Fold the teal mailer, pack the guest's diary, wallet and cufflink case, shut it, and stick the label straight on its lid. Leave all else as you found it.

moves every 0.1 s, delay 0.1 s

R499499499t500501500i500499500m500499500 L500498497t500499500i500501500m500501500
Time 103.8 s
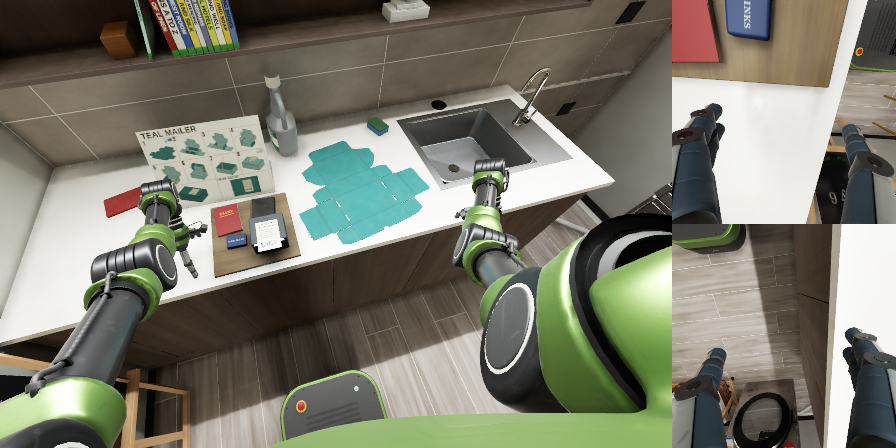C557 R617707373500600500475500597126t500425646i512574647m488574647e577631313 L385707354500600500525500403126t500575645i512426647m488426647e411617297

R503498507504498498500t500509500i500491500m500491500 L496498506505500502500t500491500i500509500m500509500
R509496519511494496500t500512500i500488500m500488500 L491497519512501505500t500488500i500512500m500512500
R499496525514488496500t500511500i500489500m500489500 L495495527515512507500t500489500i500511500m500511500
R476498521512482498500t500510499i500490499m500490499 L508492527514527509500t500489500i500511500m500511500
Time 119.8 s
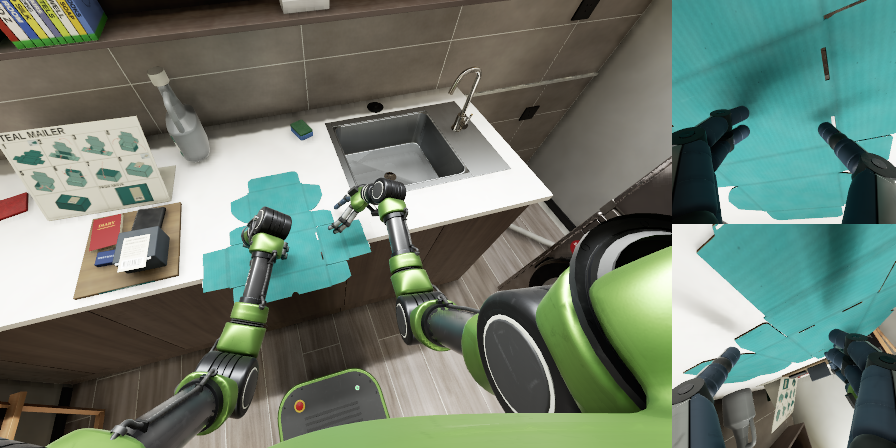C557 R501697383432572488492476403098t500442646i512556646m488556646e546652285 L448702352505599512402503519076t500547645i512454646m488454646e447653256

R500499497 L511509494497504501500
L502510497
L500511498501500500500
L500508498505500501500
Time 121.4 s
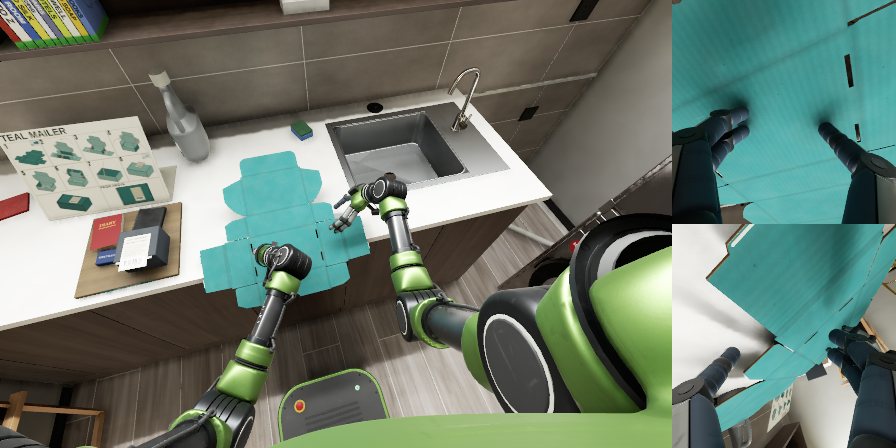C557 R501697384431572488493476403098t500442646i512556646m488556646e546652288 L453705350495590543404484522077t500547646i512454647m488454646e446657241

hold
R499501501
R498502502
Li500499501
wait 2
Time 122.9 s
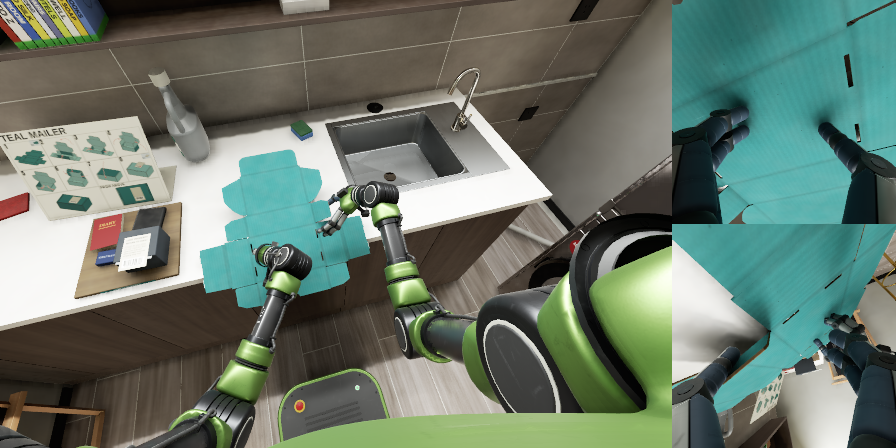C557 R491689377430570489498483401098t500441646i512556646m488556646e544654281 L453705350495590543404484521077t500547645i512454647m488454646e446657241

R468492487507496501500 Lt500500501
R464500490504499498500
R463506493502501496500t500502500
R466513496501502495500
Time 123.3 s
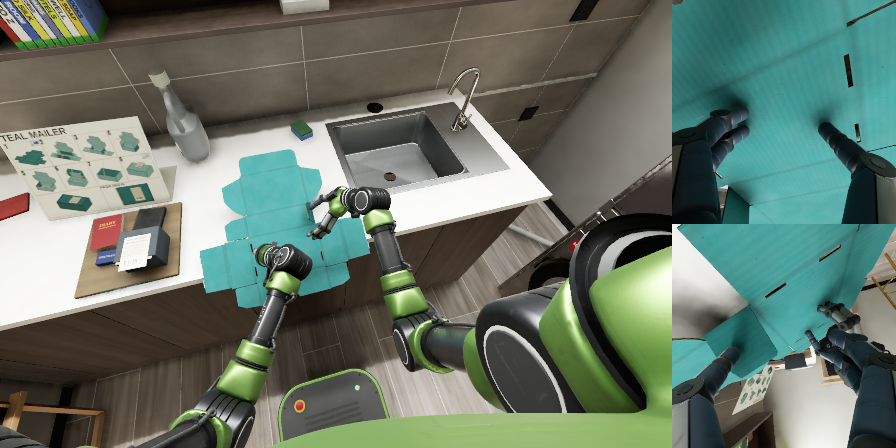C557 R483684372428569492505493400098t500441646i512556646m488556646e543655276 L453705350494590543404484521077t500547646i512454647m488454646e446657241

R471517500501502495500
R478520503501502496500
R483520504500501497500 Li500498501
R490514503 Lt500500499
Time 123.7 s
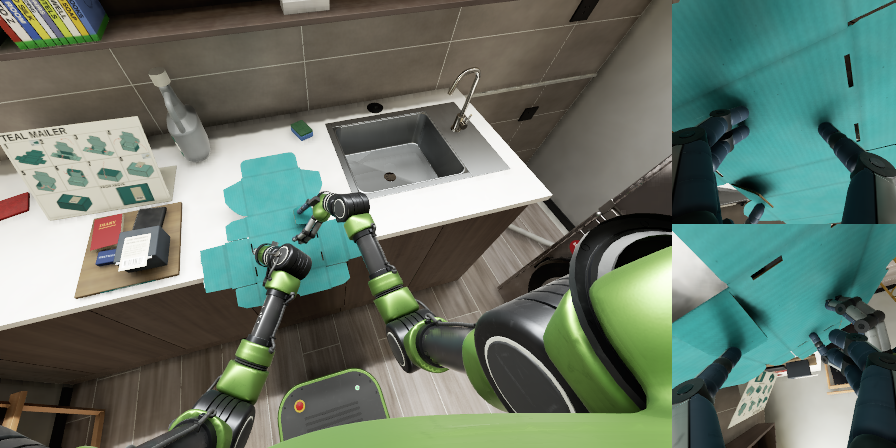C557 R471689371432573495502494400096t500443645i512556646m488556646e540655277 L453705350495590543404485522076t500547646i512454647m488454646e446657241

R497506502
R512491500500499502500t500499500
R527480499499498504500
R540476502498498506500 L499508502
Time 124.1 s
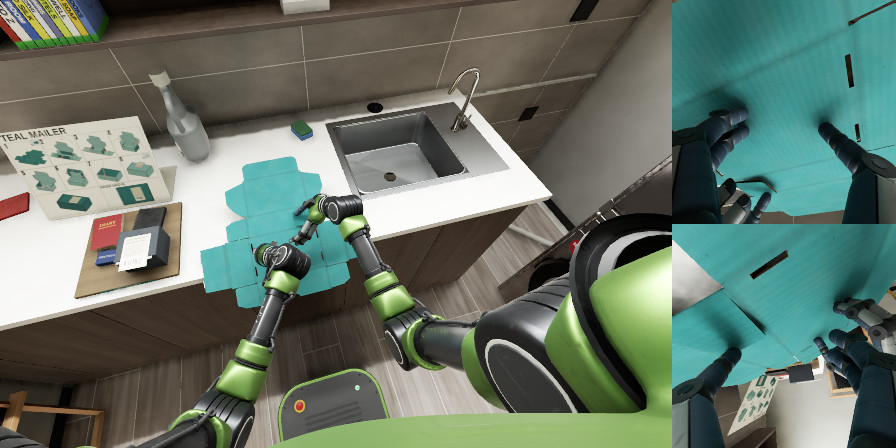C557 R469692372433574495501495400096t500443645i512556646m488556646e540655278 L453705350496590543404485522077t500547645i512454646m488454646e446657241

R545483507496499506500 Lt500500501
R541498513496502505500
R531513518497506505500 Lt500500501
R512527520500509505500
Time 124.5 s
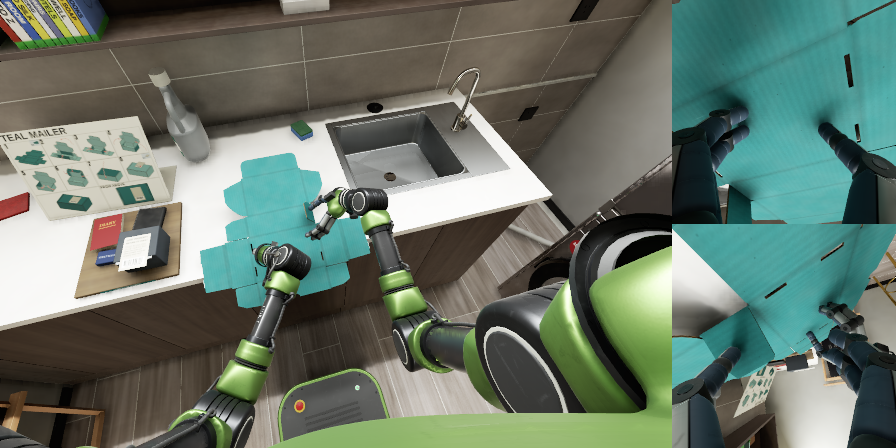C557 R483685373428569492503492400097t500442645i512556646m488556646e544655277 L453705350495590543404485522077t500547645i512454646m488454646e446657241

R495534519503512506500 Lt500500501
R481534515504512506500
R475529510504511505500
R470518503
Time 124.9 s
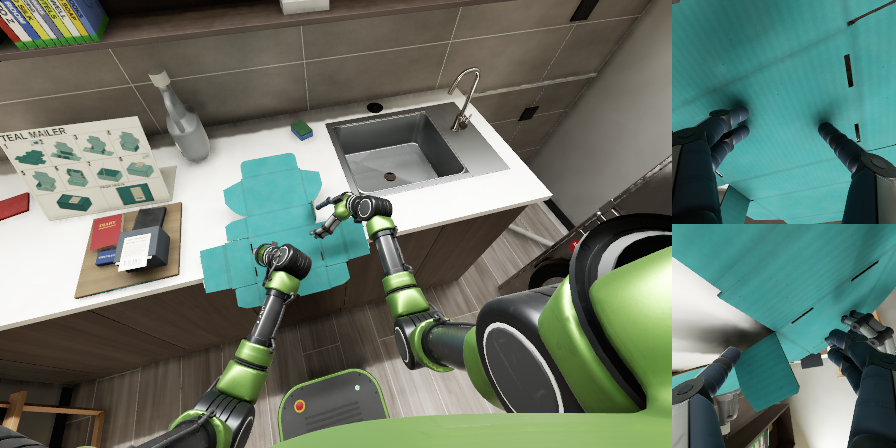C557 R485695379423564502492493401097t500442645i512556646m488556646e544655277 L453705350495590543404484522077t500547646i512454646m488454646e446657241

R470510497 L499508503499500500500
R478508496 L498508504492500498500
R488511498 L498509505485500496500
R496514500 L497509506480500494500
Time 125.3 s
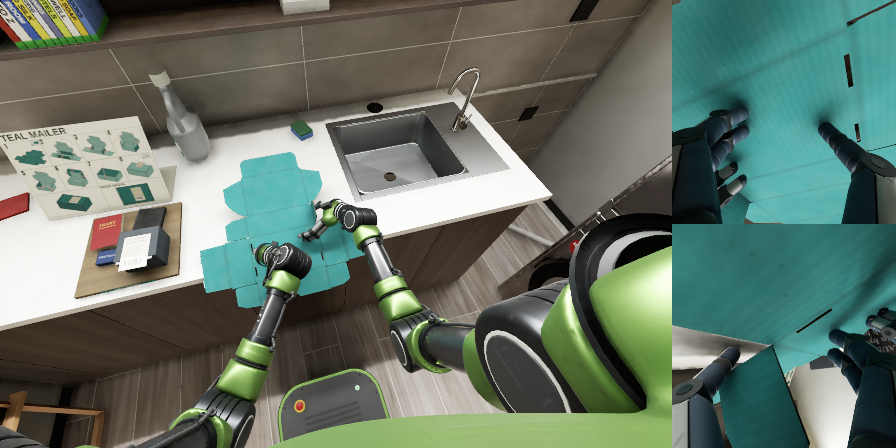C557 R475700380422562508486495401098t500441645i512556646m488556646e542655277 L453705350495591541404485522076t500547646i512454647m488454646e446657242

R498515500500500500500 L498509506479500493500
R498517499t500503501 L497510506479500493500
R498518498502500499500t500504501 L498508505481500493500
R498514496507500497500i500499501 L498500503487500494500i500497501
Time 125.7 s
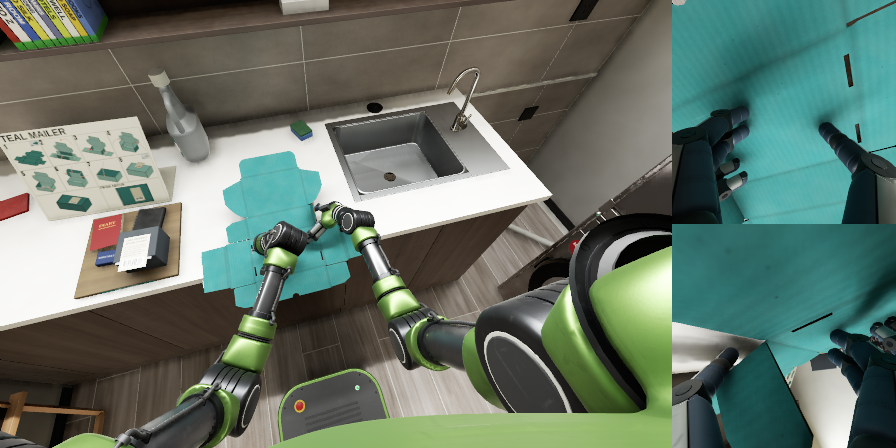C557 R474704380421561507485493401100t500440645i512557646m488556646e541655278 L452705351500598518403495523077t500548645i512454647m488454646e448654254

R499508494513501495500i500499502 L497490500
R499504492518502494500 L491479497499500498500
R499502489521503493500i500496503 L482470492501500500500i500500499
R499502488522503493500i500494503 L469469486i500502499
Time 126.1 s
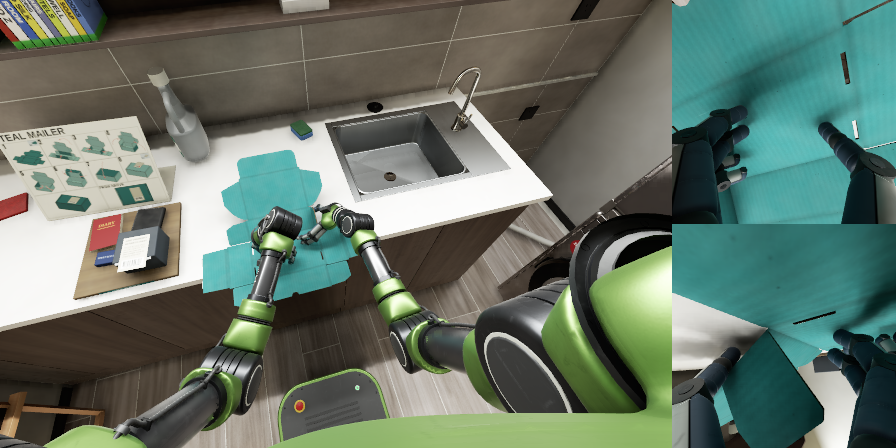C557 R475704379422561513483498401100t500442646i512561645m488556646e542655274 L452702351504600506403503523078t500547646i512452648m488454646e449652258

R498503489522502493500t500503500i500494503 L459472482501500500500t500500499
R498506492517501494500i500494502 L452476481
Ri500495502 L452478482
L466485488
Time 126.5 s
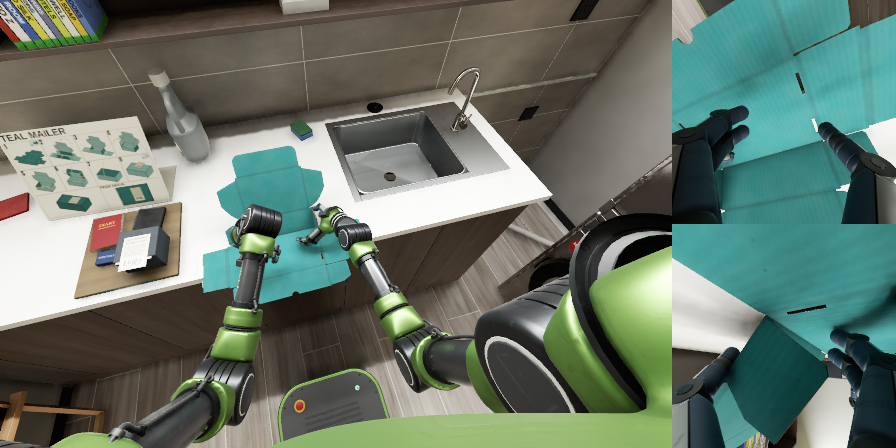C557 R475701379425561526479516404098t500442645i512557646m488556646e544657268 L440692347504600508403502524077t500547645i512454647m488454646e445654254

L482492494
hold
hold
hold
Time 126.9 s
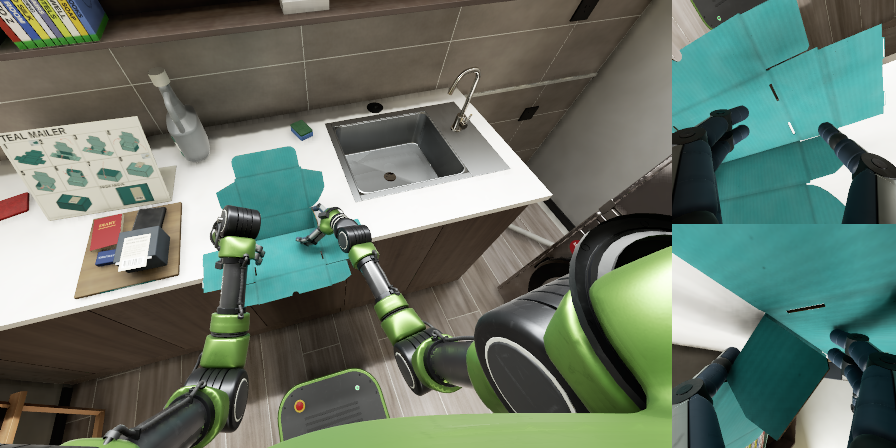C557 R475701378425561527479517404098t500442645i512557646m488556646e544657267 L431688343504600508403502524077t500547645i512454647m488454646e443655252

hold
Ri500495502
L499501501
Rt500503501 L498502501
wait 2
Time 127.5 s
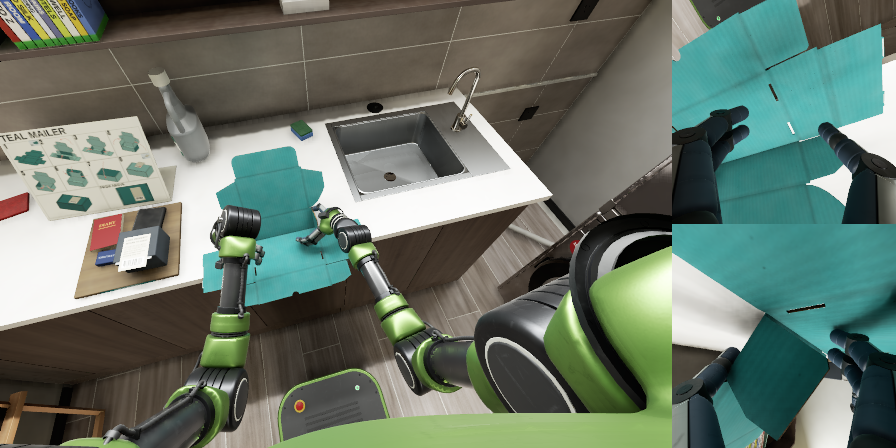C557 R475701378425561527479517404098t500442645i512557646m488556646e544657267 L431689344504600508403502524077t500547645i512454647m488454646e443655252

hold
Rt500510500
Rt500521500
hold
hold
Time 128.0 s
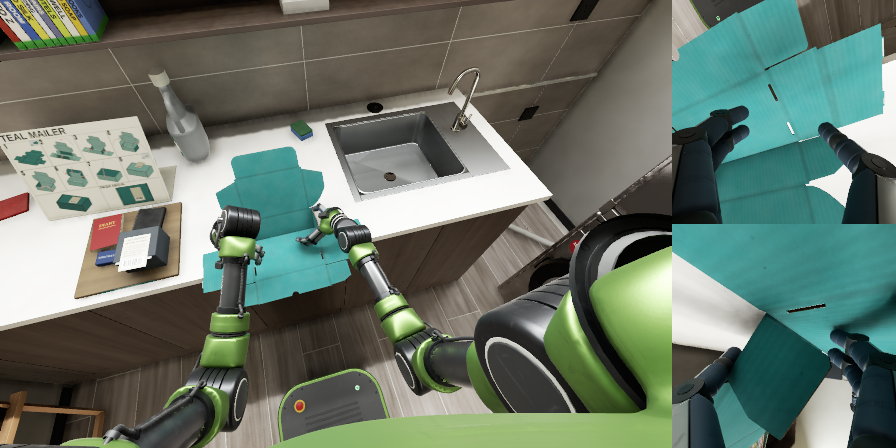C557 R475701378425561528479518404094t500446645i512558646m488556646e544657267 L431689344504600508403502524077t500547645i512454647m488454646e443655252

hold
hold
hold
hold
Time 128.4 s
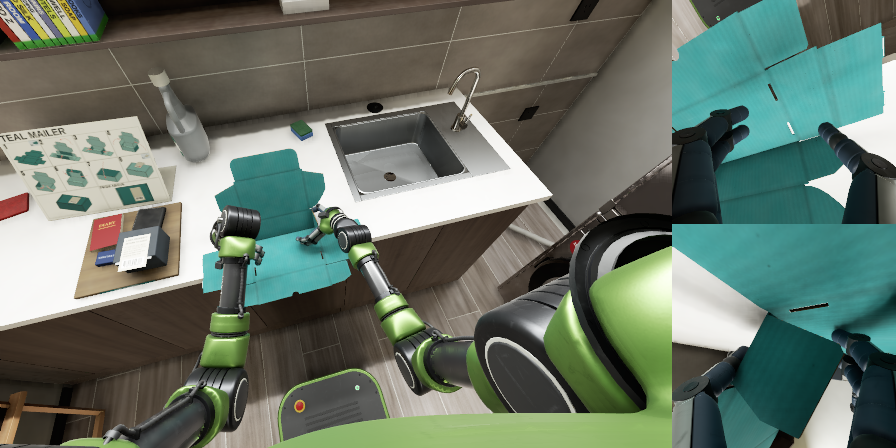C557 R475701379426561528479518404085t500455646i512559646m488556646e544657267 L431689344504600508403502524077t500547645i512454647m488454646e443655252

hold
Rt500512500
Rt500518500
hold
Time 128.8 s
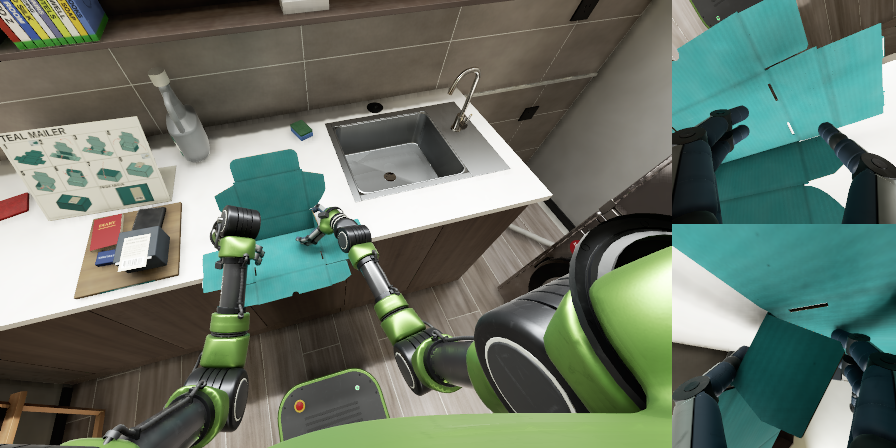C557 R475701379426561528479519404083t500457646i512559646m488556646e544657267 L431689344504600508403502524077t500547645i512454647m488454646e443655252

R498513496505500497500
Rt500510499
Rt500510499
Rt500511499
